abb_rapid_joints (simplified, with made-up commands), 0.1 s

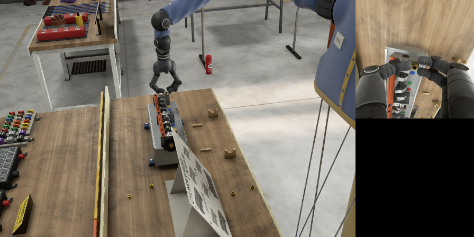R joints 100 69 -119 95 -69 1 -71, 685 -626 174, 0 0 -100, -99 -11 0, 12, tips 0 -18 159, 15 16 160, -15 17 160. Torso joints 879. Base. Camera 873 1090 1081, -12 -84 -52, -98 17 -5
MoveAbsJ [99.8,69.1,-119.4,94.9,-69.5,1.1,-70.8], v10, fine, tool0;
g_MoveTo 12.0;
Set_thumb [0.0,-18.1,158.7];
Set_index [15.2,16.1,159.6];
Set_middle [-15.2,16.6,160.0];
Set_torso [878.6];
Set_base [0.0,0.0,0.0];

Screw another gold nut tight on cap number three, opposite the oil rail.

MoveAbsJ [101.9,68.5,-122.2,94.8,-68.5,2.0,-94.5], v150, fine, tool0;
g_MoveTo 11.9;
Set_thumb [0.0,-18.0,158.7];
Set_index [15.2,15.8,159.7];
Set_middle [-15.2,16.6,159.9];
Set_torso [876.3];
